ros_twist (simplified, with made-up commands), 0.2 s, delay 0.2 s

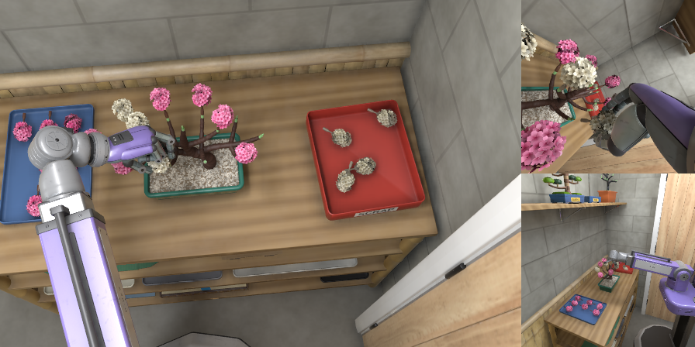R 522 -195 1034, -29 -33 -90, 25 -93 27, 39, tips 15 18 122, 24 71 123, 6 73 123, -8 28 65, -17 30 56. Base. Camera 9 -212 2053, 36 -15 -92, -39 -92 0

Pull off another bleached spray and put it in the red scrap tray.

twist: {linear: {x: 0.093, y: -0.122, z: 0.172}, angular: {x: -0.01, y: -0.29, z: -0.09}}
gripper: {position: 0.025}
thumb: {thumb_x: -0.005, thumb_y: -0.032, thumb_z: 0.015}
index: {index_x: 0.005, index_y: 0.020, index_z: 0.005}
middle: {middle_x: 0.003, middle_y: 0.020, middle_z: 0.005}
ring: {ring_x: 0.000, ring_y: 0.000, ring_z: 0.000}
little: {little_x: 0.000, little_y: 0.000, little_z: 0.000}
cmd_vel: {linear: {x: 0.000, y: 0.000}, angular: {z: 0.00}}
